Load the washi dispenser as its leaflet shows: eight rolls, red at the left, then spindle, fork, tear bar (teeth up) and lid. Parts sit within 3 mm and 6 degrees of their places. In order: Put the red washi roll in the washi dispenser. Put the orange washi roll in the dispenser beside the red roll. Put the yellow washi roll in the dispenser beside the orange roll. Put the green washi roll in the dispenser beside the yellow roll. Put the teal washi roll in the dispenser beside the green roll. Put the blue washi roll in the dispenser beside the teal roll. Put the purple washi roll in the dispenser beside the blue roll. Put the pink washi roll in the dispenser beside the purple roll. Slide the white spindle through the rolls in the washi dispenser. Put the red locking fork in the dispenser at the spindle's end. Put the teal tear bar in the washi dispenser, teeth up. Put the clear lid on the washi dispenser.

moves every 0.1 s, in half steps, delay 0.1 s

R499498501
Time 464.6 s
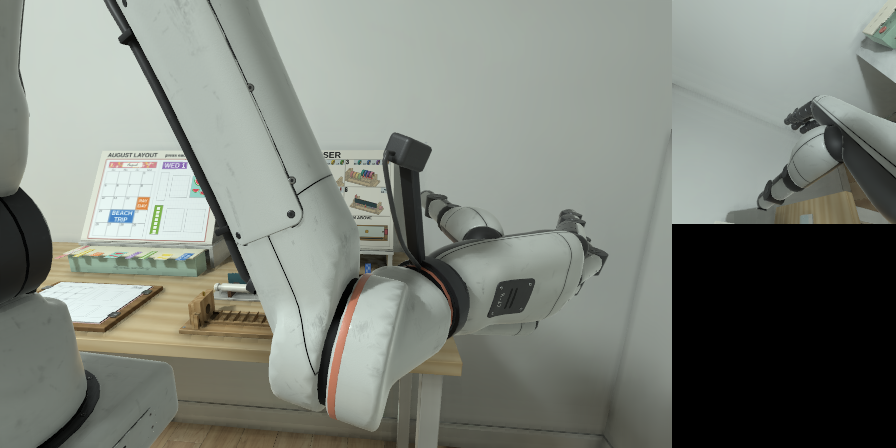C515 R546524355522487597597516480136t521485675i530648677m506649678r482650673l460647646e450442312

B496498500
B486492500
B473484500
B462478500
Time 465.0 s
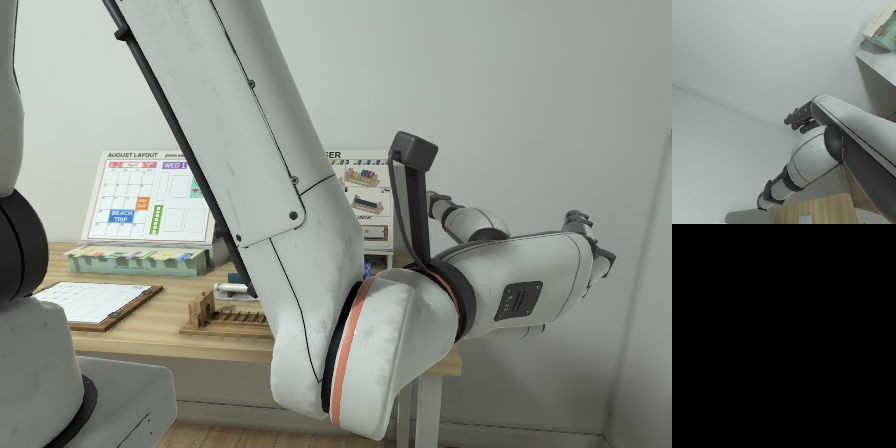C515 R548524349522488597597516480136t521485675i530648677m506649678r482650673l460647646e452442306

R500500494 B454474501
B452473501
B453473500
B460477500
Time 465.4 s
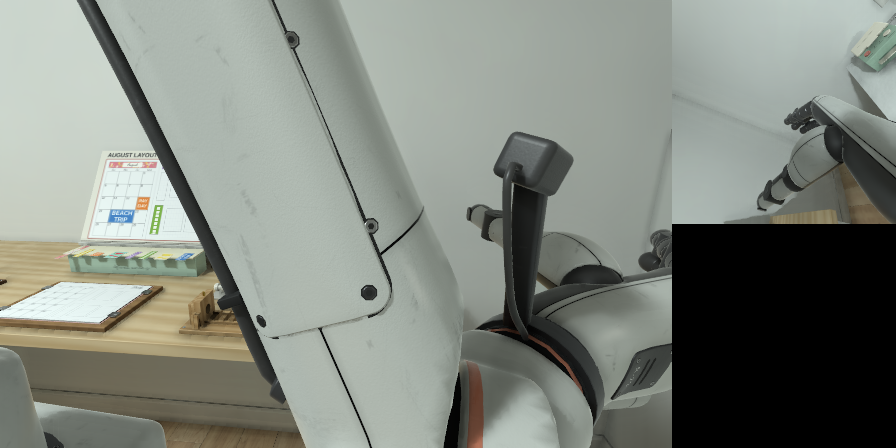C515 R556524326522487597597516480136t521485675i530648677m506649678r482650673l460647646e459442284

B470482501
B483490500
hold
hold
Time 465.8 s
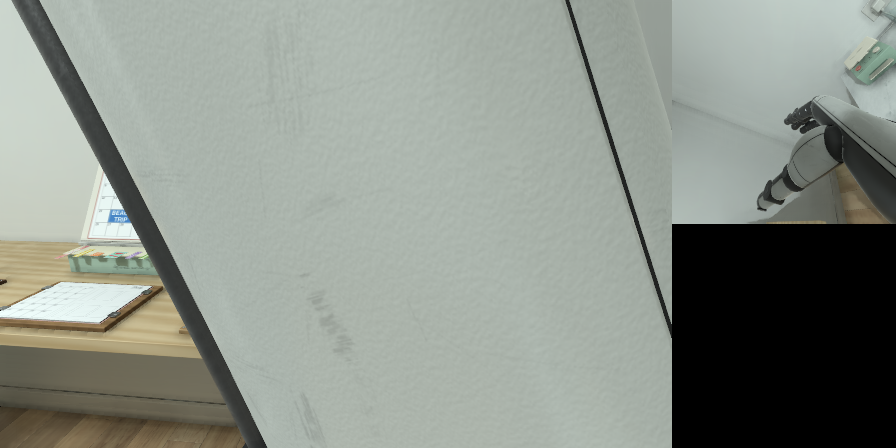C515 R559524317522487597597516481136t521485675i530648677m506649678r482650673l460647646e463442274

hold
hold
hold
hold
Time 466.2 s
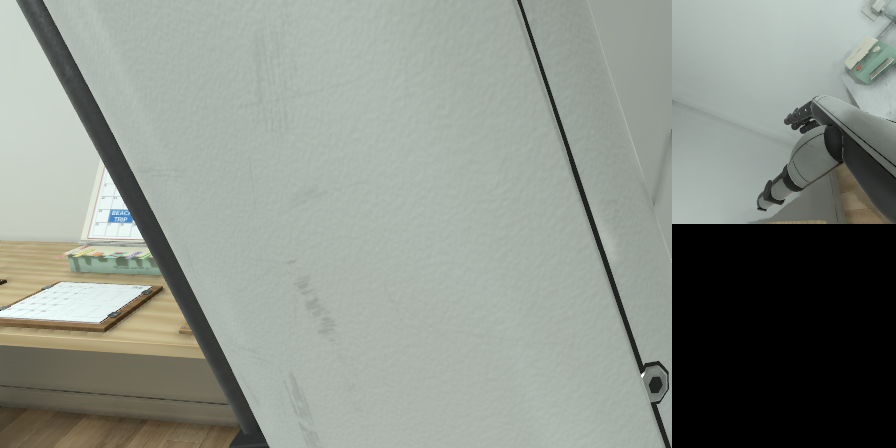C515 R559524317522487597597516480136t521485675i530648677m506649678r482650673l460647646e463442274

hold
Rm500499500
Ri498500500m500483501r500491501l500499501
Ri495500500m501438481r500454496l502475509
Ri493500499m502419447r502414462l507431500
Ri494500499m503437436r503423433l510412463
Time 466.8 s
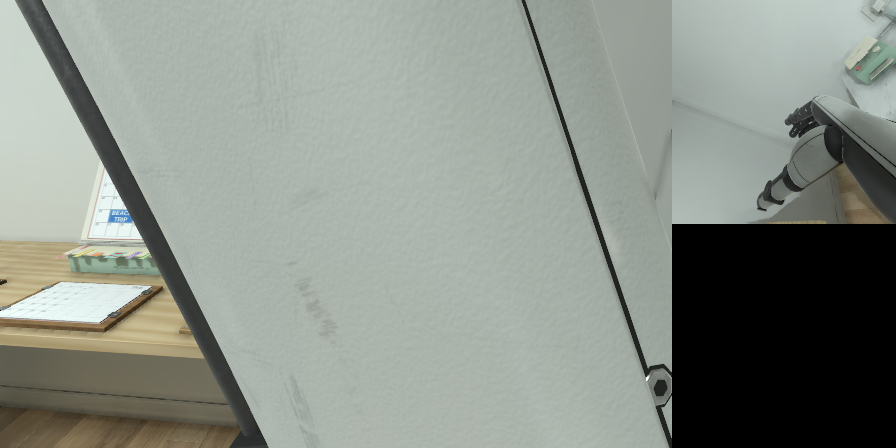C515 R559524317522487597597516480112t521484675i525648677m507587658r483599666l463616655e463442274

Rm502474453r503459429l507439435
Rr501491459l503479442
Rm500499491r501499486l500500472
Rm500500494r500500497l501500496
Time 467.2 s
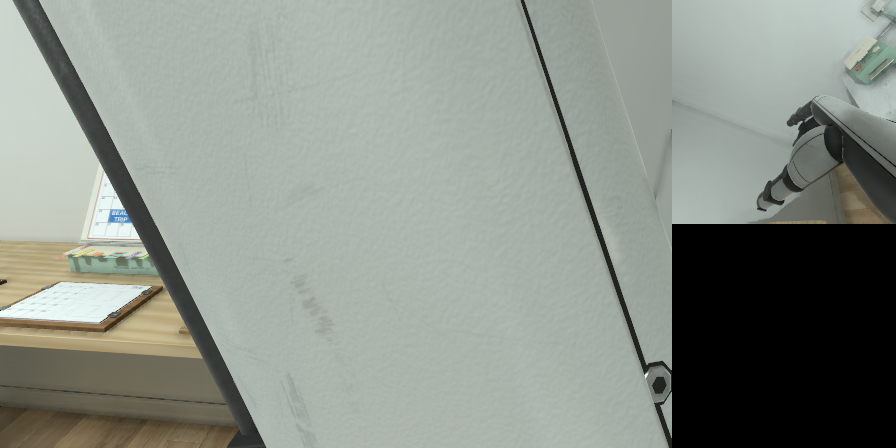C515 R559524317522488597597516480099t521484675i522648676m509561610r485557596l469555588e463442274

Rr500501498l501500497
hold
R497498508500498500500r500500499
R497496517499494499500l500500499
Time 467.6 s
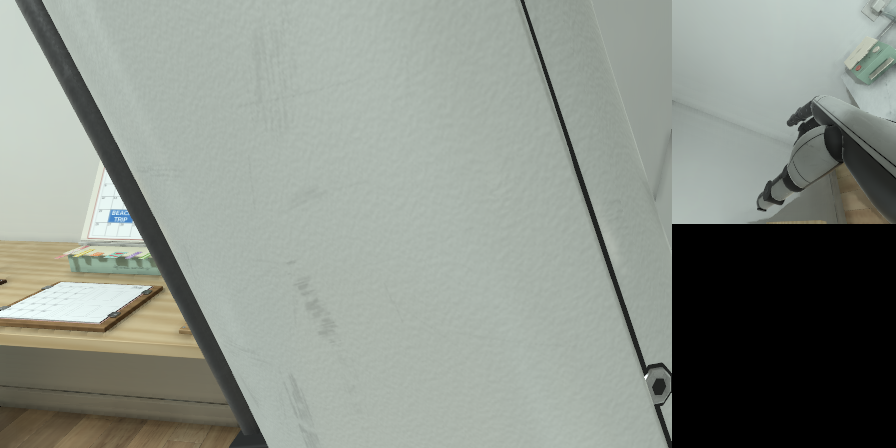C515 R559524318521487597597516481099t521484675i522648676m509561606r486557594l470555585e463442275

R496496527497490500500
R493494535497488500500
R491492545496484499500
R489494554496480499500
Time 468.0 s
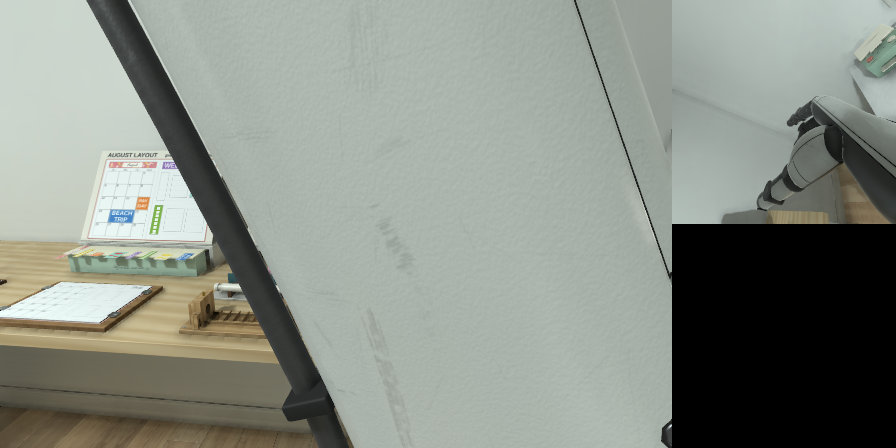C515 R558523325512489599598515490099t521484675i522648676m509561606r486557594l470555585e463442276

R483494562494476500500
R479492569493474499500
R476490575490472499500
R471492582489470497500
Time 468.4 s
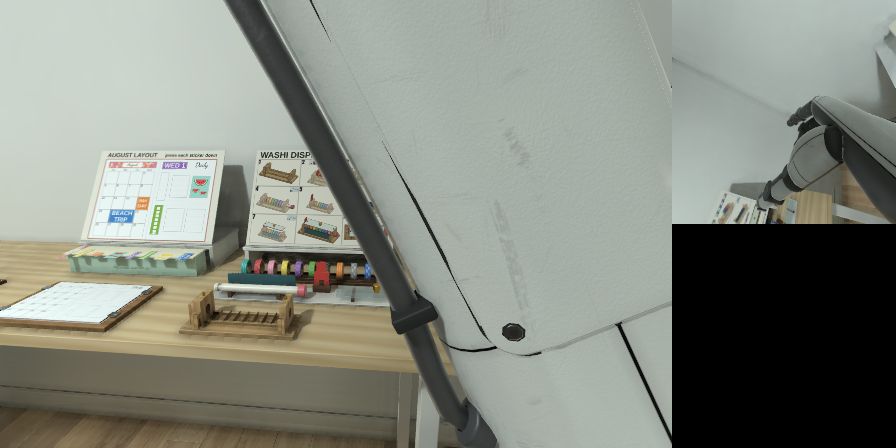C515 R553522341492495600598515509099t521484675i522648676m509561606r486557594l470555585e463442280

R464492583487468496500
R459492586486464497500
R456492589484464496500
R449496590483462494500
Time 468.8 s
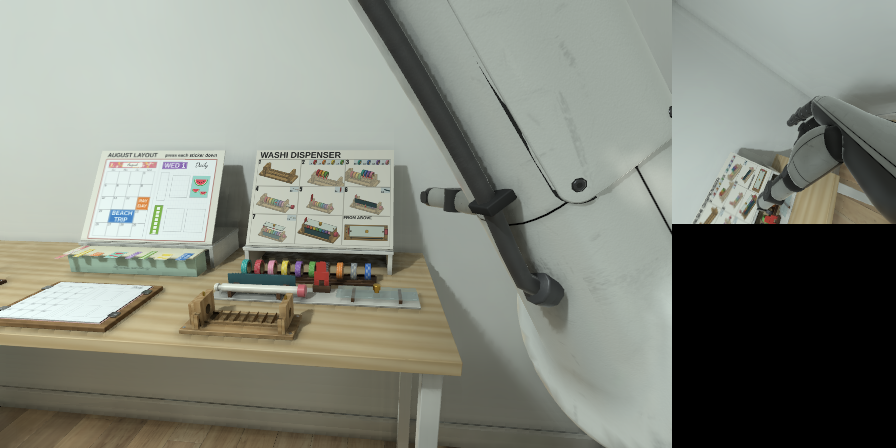C515 R543521360467505594594515532099t521484675i522648676m509561606r486557594l470555585e463442285

R442496592482460493500
R438496590480460491500
R435496587479462490500
R433498583476462487500
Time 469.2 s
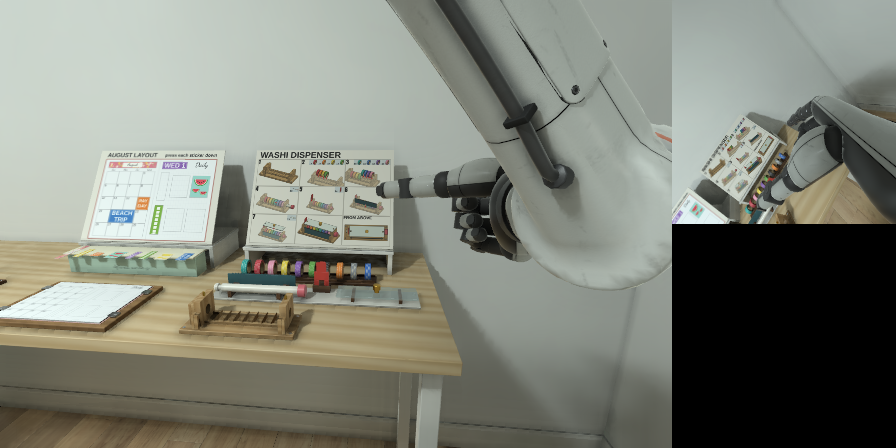C515 R529522379441520578581517556099t521484675i522648676m509561606r486557594l470555585e462442291

R433498580476462484500
R430496578476464482500
R430496575477464480500
R432494571477466477500
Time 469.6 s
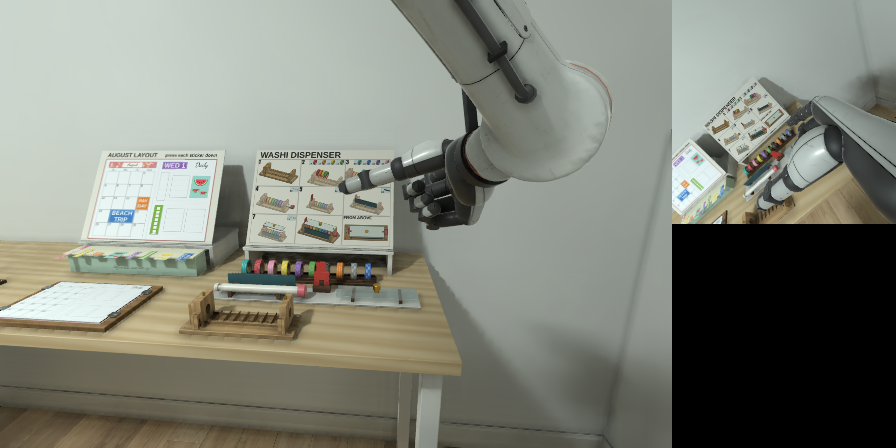C515 R513522395426541553564520574099t521484675i522648676m509561606r486557594l470555585e460442297

R435492568477468474500
R436488566479470473500
R438484565482472470500
R440480562485474470500
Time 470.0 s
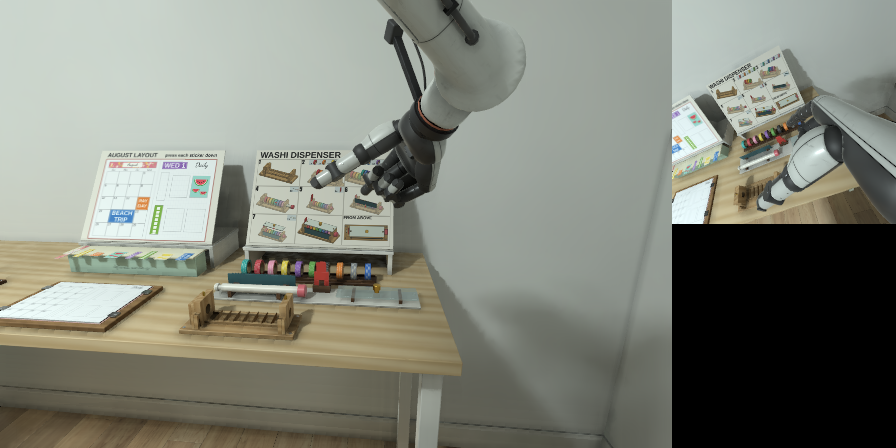C515 R500522409426562527549522584099t521484675i522648676m509561606r486557594l470555585e456442303

R442474563487474467500
R443472562489476466500
R446466559493480467500
R446460559496482467500
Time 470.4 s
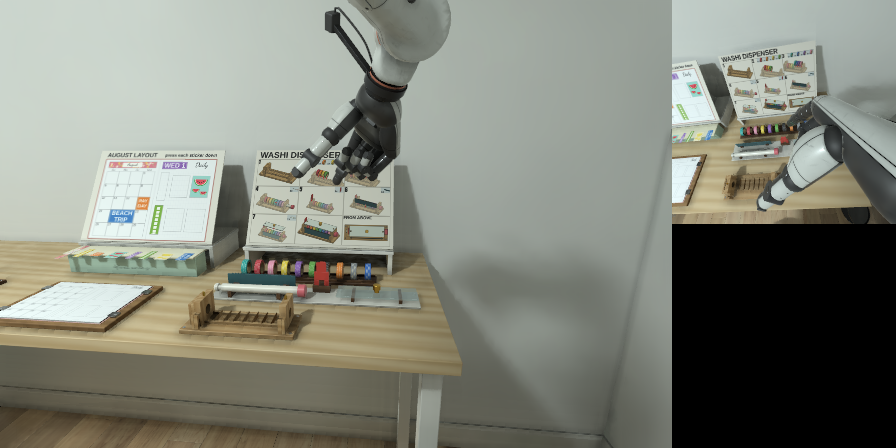C515 R488517422440580508538520590099t521484675i522648676m509561606r486557594l470555585e451442309

R447456561500484466500
R446452559502484467500
R445446558504486467500
R445444555507488470500
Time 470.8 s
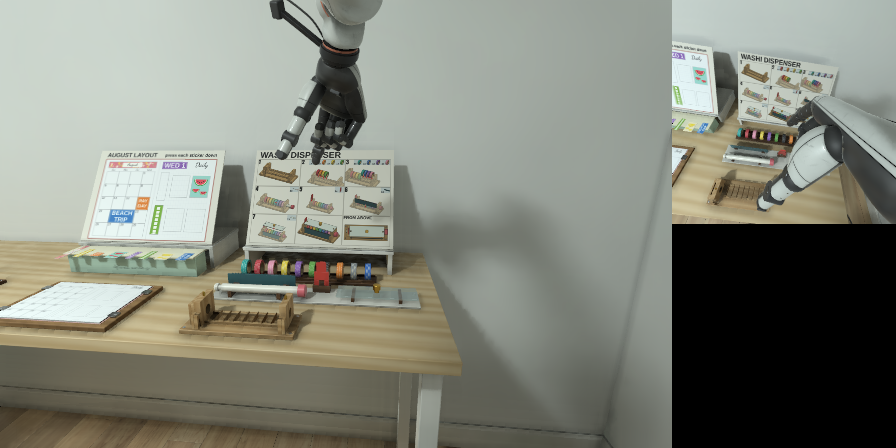C515 R478508435461592501531512594099t521484675i522648676m509561606r486557594l470555585e445441312

R445440552509488472500
R446440548510488473500
R445438544511490477500
R446438539513492479500
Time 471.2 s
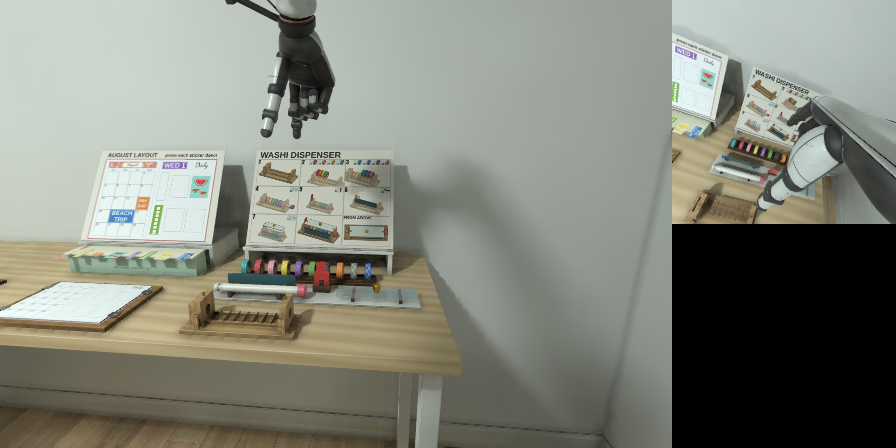C515 R467495447480598504524501597099t521484675i522648676m509561606r486557594l470555585e440441314

R449440537511492480500
R450444532511492483500
R455448528513494484500
R458448522513494487500
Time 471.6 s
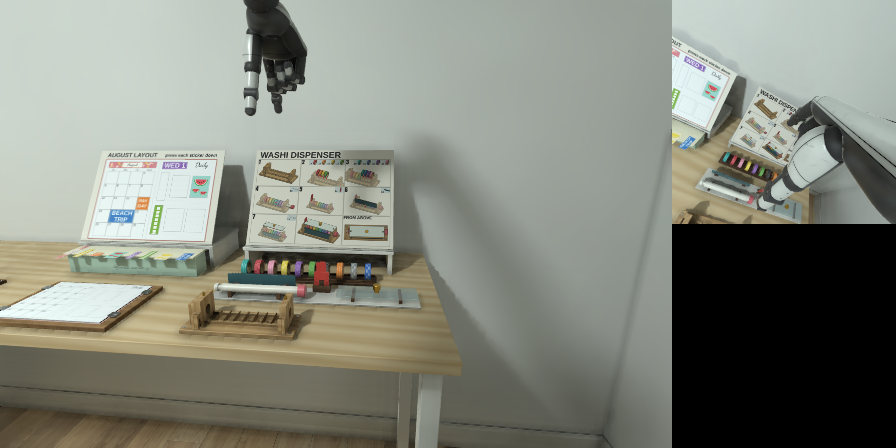C515 R457483455494599511518490598099t521484675i522648676m509561606r486557594l470555585e436441315

R460452517511494489500
R467462515509496492500
R475468511509498494500
R479472507507498496500
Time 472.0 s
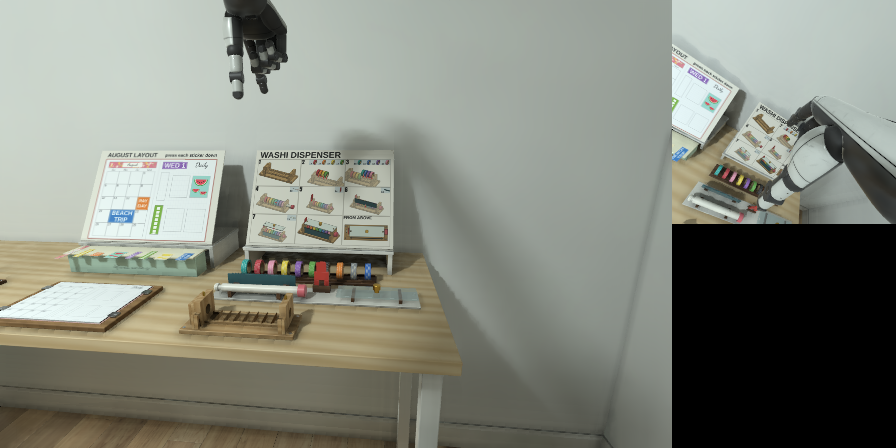C515 R449475460501598518514482597099t521484675i522648676m509561606r486557594l470555585e434441315

R483478503504498496500
R489486503503498497500
hold
hold
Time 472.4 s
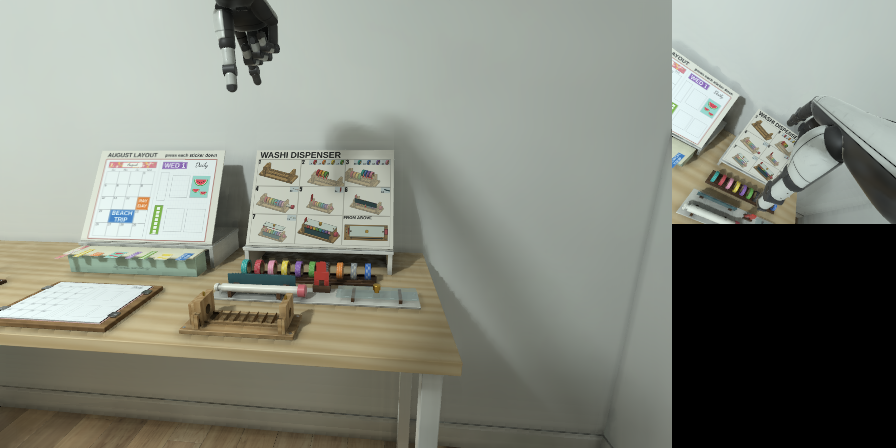C515 R447472461503598520512480597099t521484675i522648676m509561606r486557594l470555585e433441316

hold
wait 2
R501498496
R501496496
R501496496
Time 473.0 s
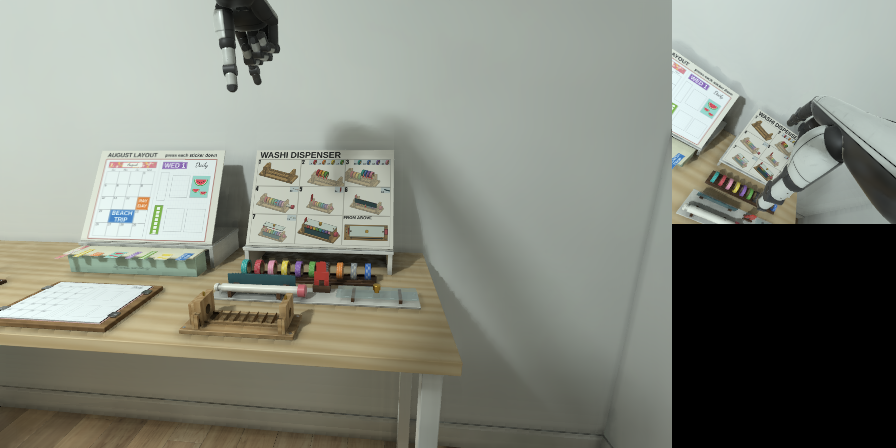C515 R447472461503598520512480597099t521484675i522648676m509561606r486557594l470555585e433441315

hold
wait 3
R501500496
R500508497e500510497
R500516497e500520497
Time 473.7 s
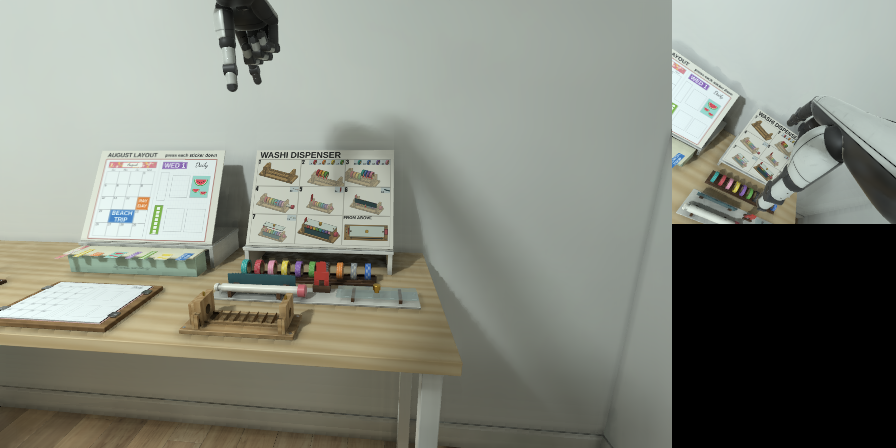C515 R447472460503598520513480597099t521484675i522648676m509561606r486557594l470555585e433441315

R500524497e500528500
R501530496e501534499
R501538496e500538497
R500544497e500540497
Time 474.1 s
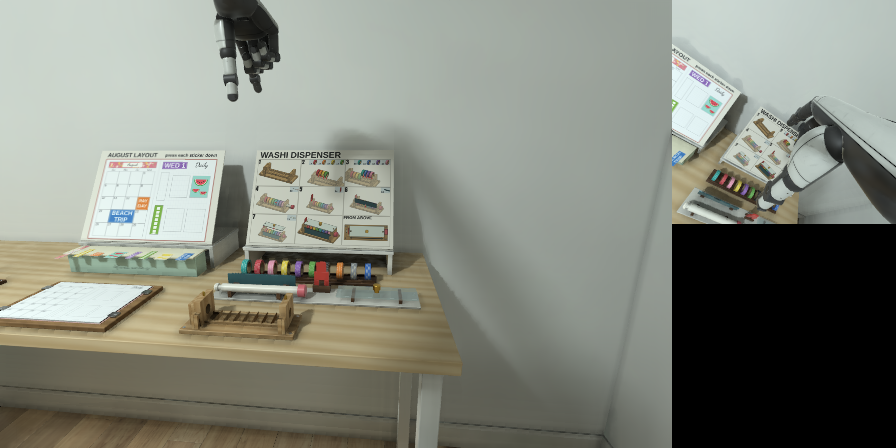C515 R447478460503598520512480597099t521484675i522648676m509561606r486557594l470555585e433449315

R500546497e500540497
R500544497e500540497
R500538497e500540497
R501534499e500538500
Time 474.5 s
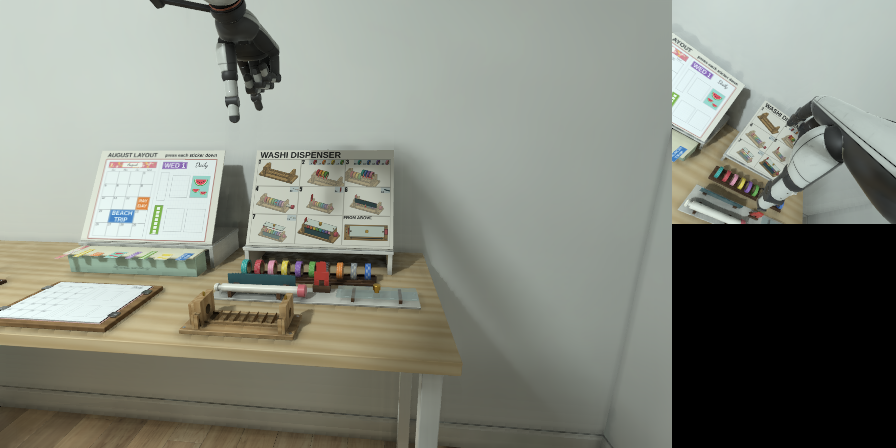C515 R447489460503598520512480597099t521484675i522648676m509561606r486557594l470555585e433457315

R501532499e500538500
R501538496e501538499
R501536496e500540497
R500538497e500540497
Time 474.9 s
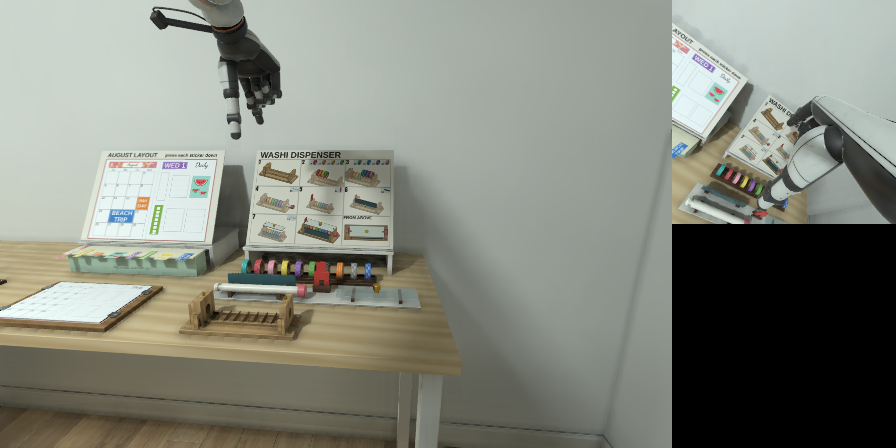C515 R447497460503598520512480597099t521484675i522648676m509561606r486557594l470555585e433466315

R500536497e500540500
R500538497e500540500
R501534499e500540500
R501536499e500540500
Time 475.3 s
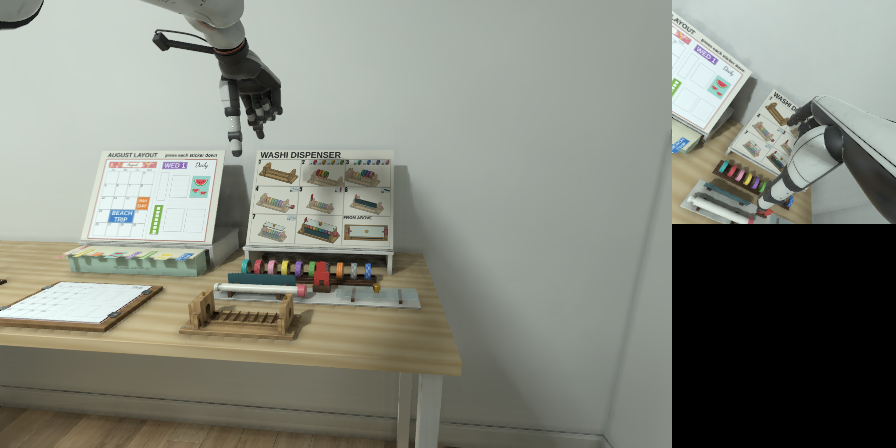C515 R447506460503598520513480597099t521484675i522648676m509561606r486557594l470555585e433474315

R500536497e500538500
R500536497e500538497
R500534497e500538497
R500534497e500538500
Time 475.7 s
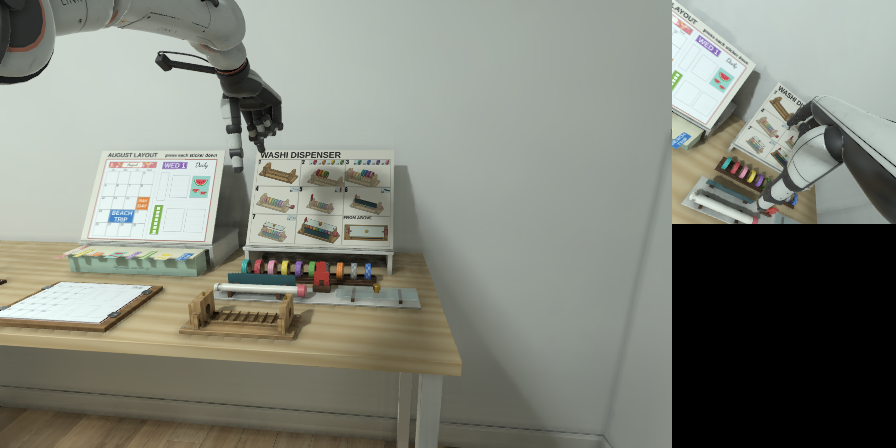C515 R447514460503598520513480597099t521484675i522648676m509561606r486557594l470555585e433483315

R501536499e500540500
R501536499e500540500
R501538496e500540497
R501536496e500540497
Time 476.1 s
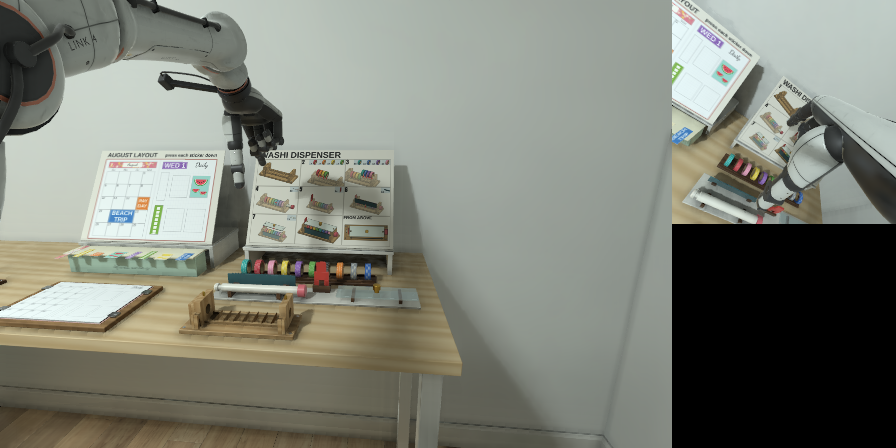C515 R447523460503598520513480597099t521484675i522648676m509561606r486557594l470555585e433491315

R500538497e500540500
R501538499e500540500
R501538499e500540500
R500538497e500540500
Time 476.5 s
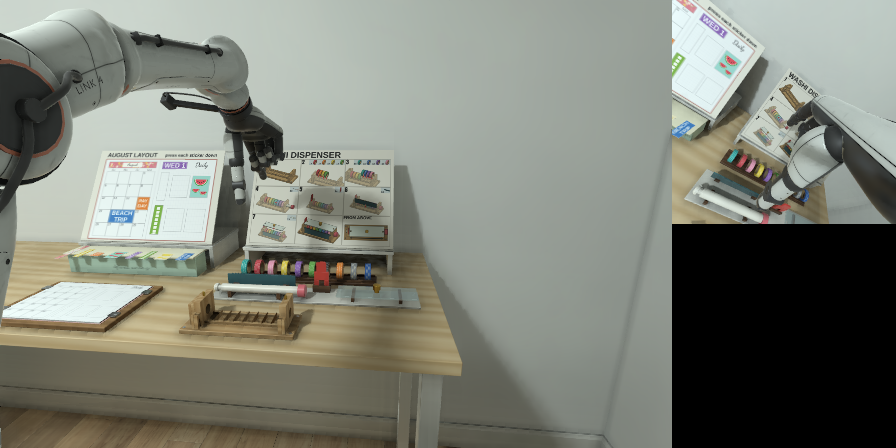C515 R447531460503598520513480597099t521484675i522648676m509561606r486557594l470555585e433500315

R500536497e500540500
R500534497e500540500
R501536499e500540500
R501538499e500540500
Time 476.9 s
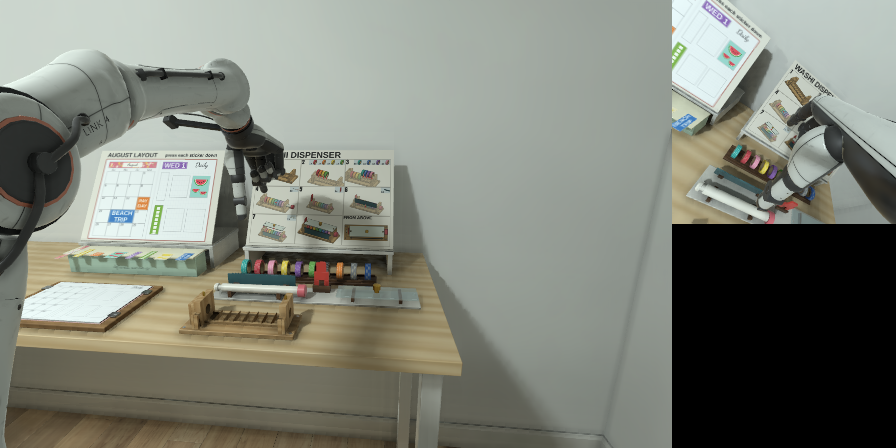C515 R447540460503598520513480597099t521484675i522648676m509561606r486557594l470555585e433509315

R500538497e500540500
R500534497e499540499
R500530497e500540500
R501522499e500538503
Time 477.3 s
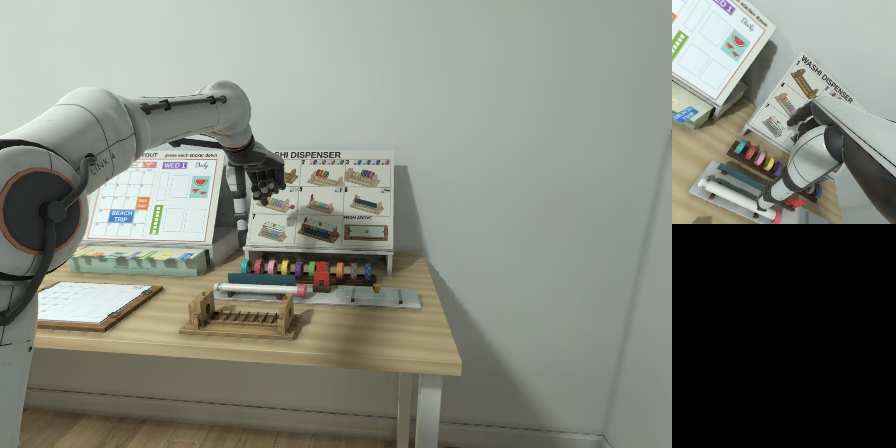C515 R447548460503598520513480597099t521484675i522648676m509561606r486557594l470555585e433517315

R501514499e501526501
R501508499e500510500
R500502497e500502497
hold
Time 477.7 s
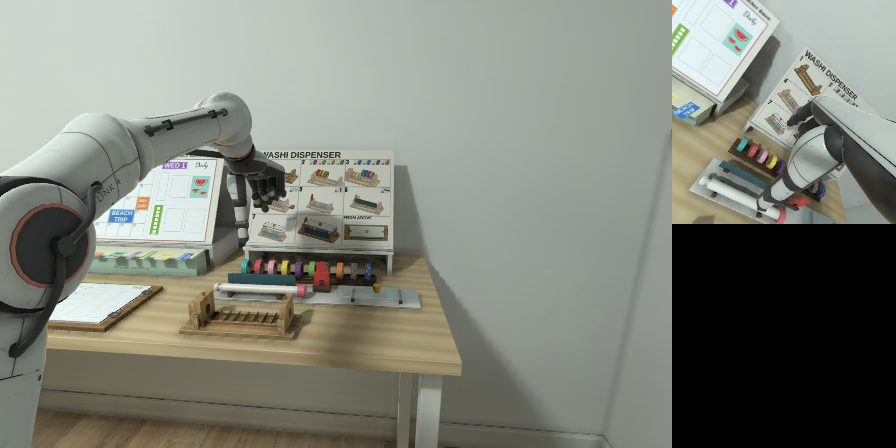C515 R447551460503598520513480597099t521484675i522648676m509561606r486557594l470555585e433521315

hold
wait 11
R497508506t500502501i500491502
R493518516t500507501i500485502
R489530523t500512502i500482502
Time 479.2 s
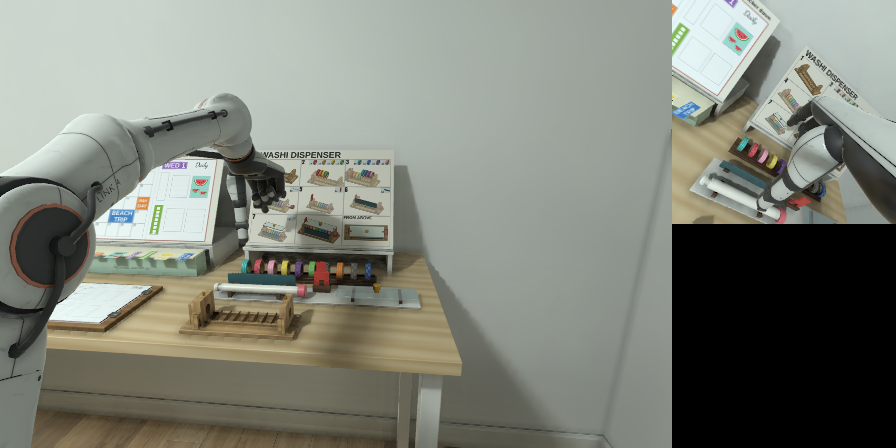C515 R447553461503598520512480597096t521485675i522643677m509561606r486557594l470555585e433521317

R487534524503500500500t500514501i500486500
R487536524i500488500
R489538525i500488500
R493540527t500503498i500487500
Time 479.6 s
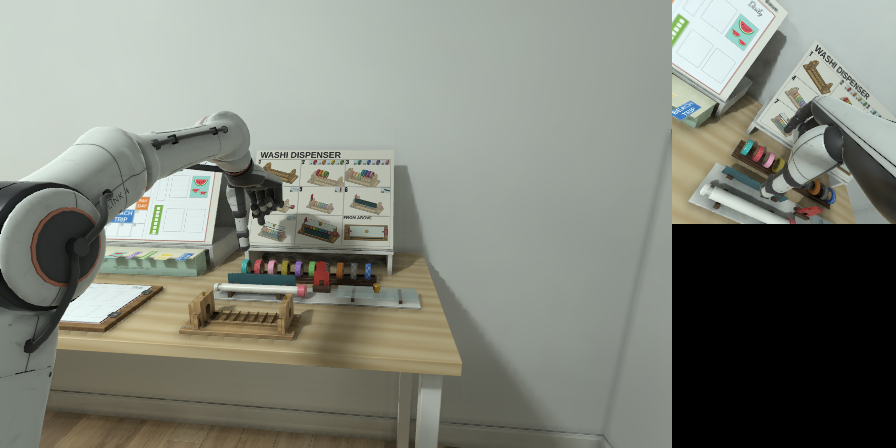C515 R444560467503598521512479597071t522501678i522624678m509561606r486557594l470555585e432523321

R497538523t500508499i500488500
R500534517t500511500i500488500
R501526513t499512500i499488500
R501514507t500513500i500495500
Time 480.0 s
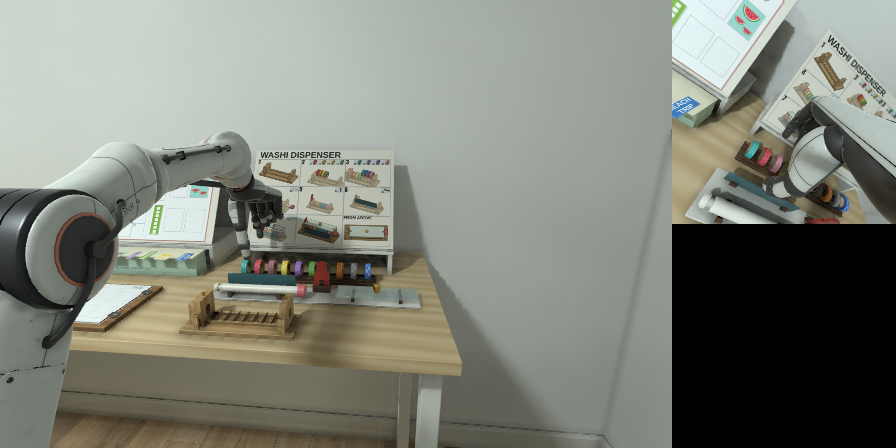C515 R443569472503598520512479597054t522509677i522608678m509561606r486557594l470555585e433525324

Rt500511500i500495500
Rt500511500
Rt500511500
Rt500503500i500495500m500501499r500500499
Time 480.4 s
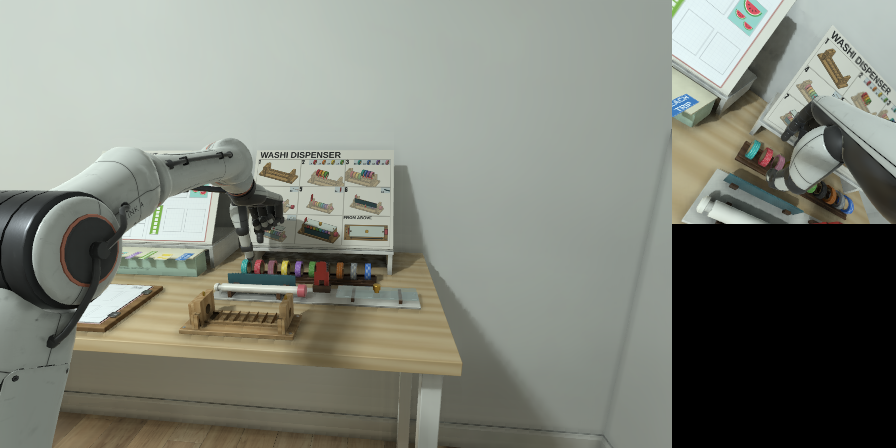C515 R443570473503598521513479597037t521524677i522602678m509561606r486557594l470555585e433525324

Rt501514498i501483497m500500497r500500497l501501497
Rt500503500i499500500m500501500r501500500l501500500
R501506507t500503500m500500501r500500501
R501516516
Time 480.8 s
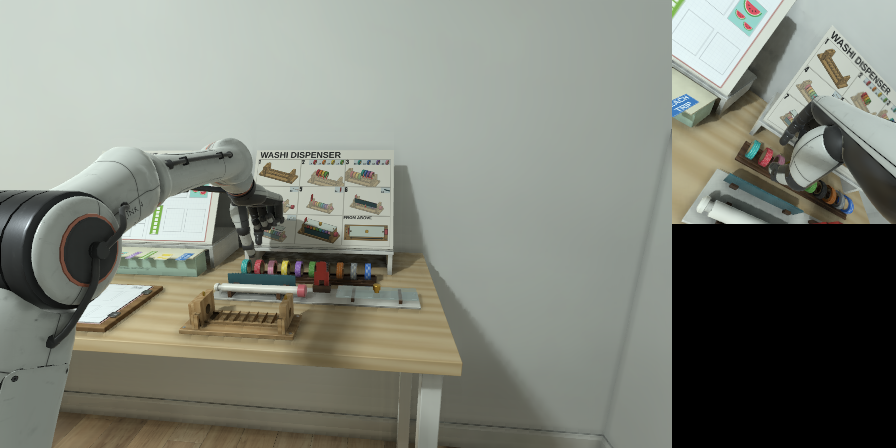C515 R443570473503598521513479597024t522533676i522595677m509562604r486557593l470556584e433525325

R501534513
R501546504
R501546499
R500540497
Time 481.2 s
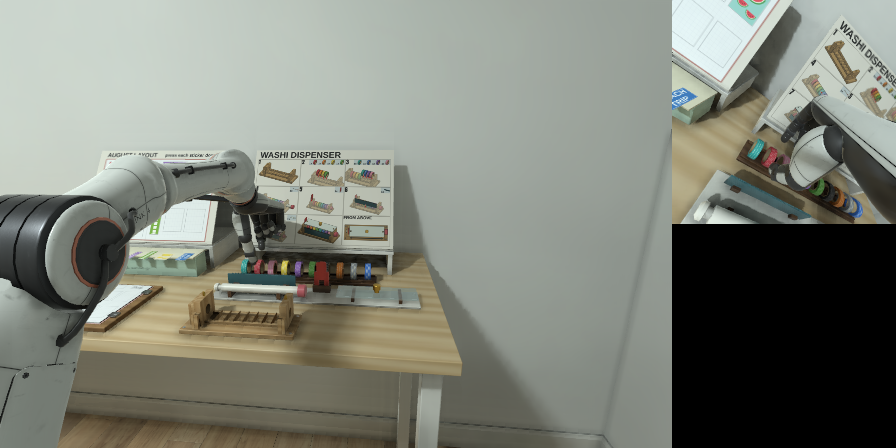C515 R444579476503598521513479597028t521532676i521601678m509562605r486557594l470555585e433526327

R500530497
R500522497
hold
hold
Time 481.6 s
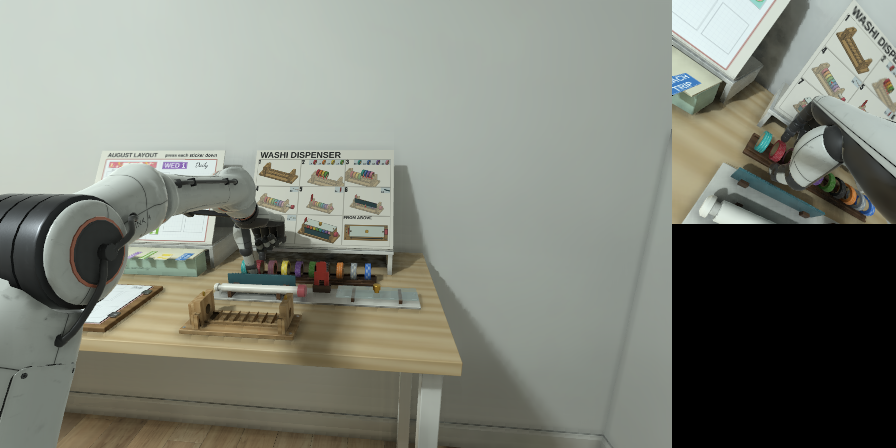C515 R444585476503598521513479597029t521532676i521602678m509562605r486557594l470555585e433526326

R501500499
hold
Rt500502500
Rt500504500
hold
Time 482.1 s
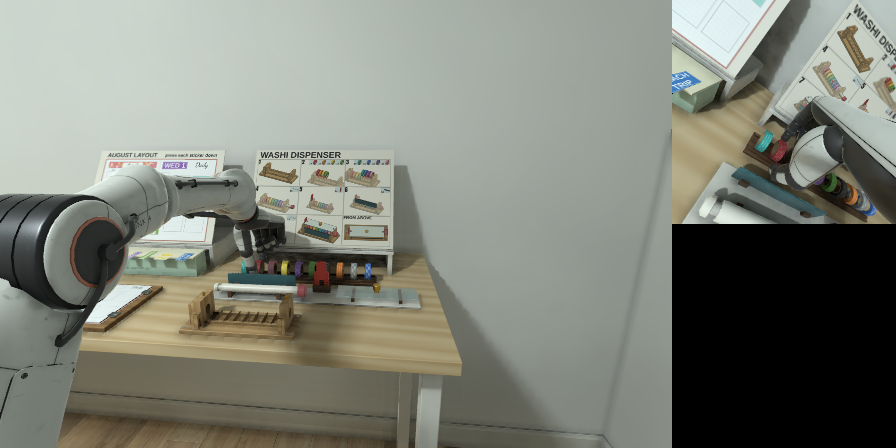C515 R444585476503598521513479597028t521533676i521602678m509562605r486557594l470555585e433526327

Rt500504500
Rt500503500
Rt500503500
Rt500503500
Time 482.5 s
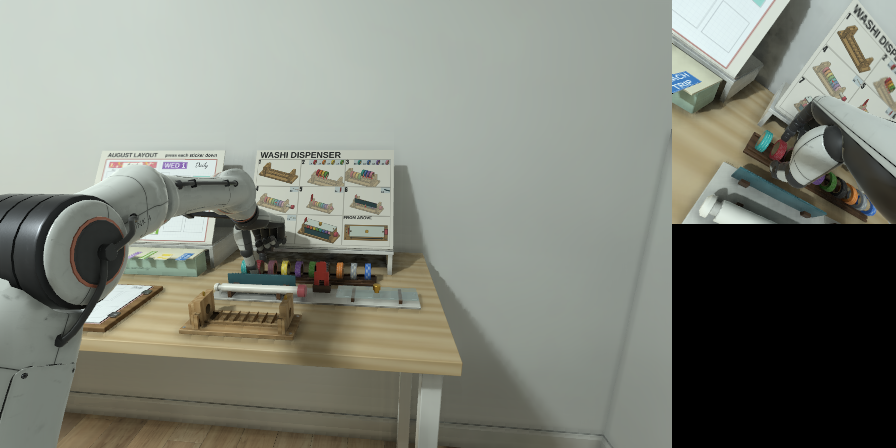C515 R444585476503598521513479597023t522538676i521602678m509562605r486557594l470555585e433526327

hold
Rt499500500i501496499r500500499l500500499
Rt500504499i501491499m500500497r500501497l500501497
Rt500509497i501486497m500499495r500500496l501500496
Rt501512497i501485497r500500496l501501496
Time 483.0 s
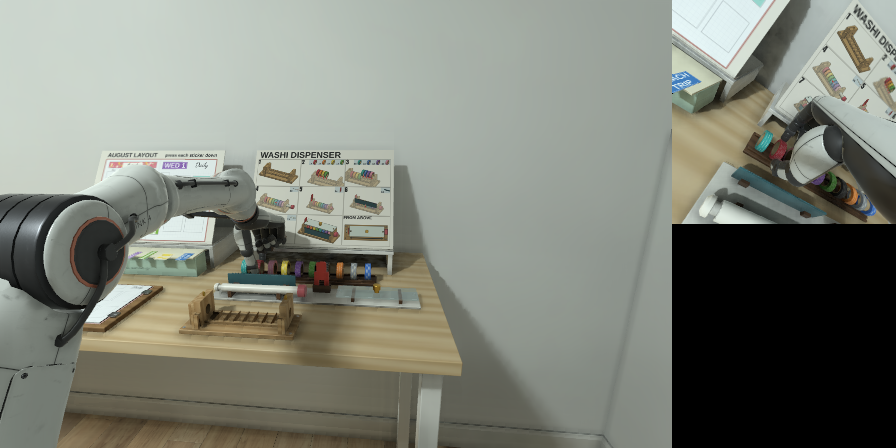C515 R444585476503598521513479597019t522541676i522600678m509562604r486557592l470556583e433526327

Rt501510498i502485497m500500495r500500496l501501496
Ri502486497m500500495r500500496l501501496
R499498496r500501496
R500486494m500500496r500501496l500501497
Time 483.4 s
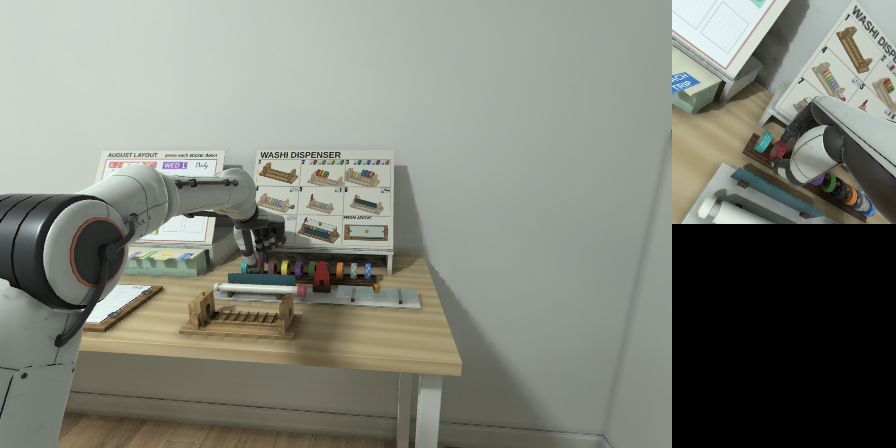C515 R444584476503598521513478597015t522544675i522598678m509561597r486557587l470557578e433526326

R499470490m500500496r500501496l500501497
R494458466t501507498i501490498m500500496r499501496l500501497
R487452436t500499501i500499501m500501497r499502498l500501498
R485454411m500502500r499502500l500500501
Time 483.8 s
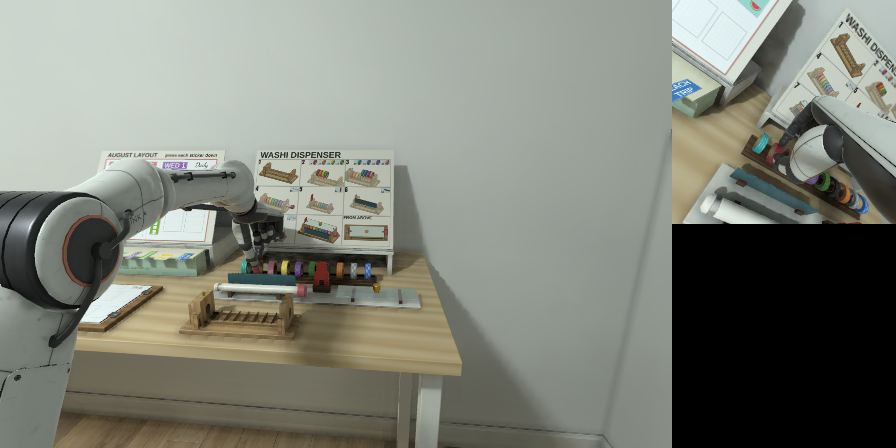C515 R443578471503598521513479597001t523551674i523586675m509561592r486558582l470558575e432522319

R483468398t499499501i499500501m500501502r500501501
R481478392t499492501i498503501m500499510r500498508l501498507
R479482391t499493501m500499509r500498507
R479484388l500499504
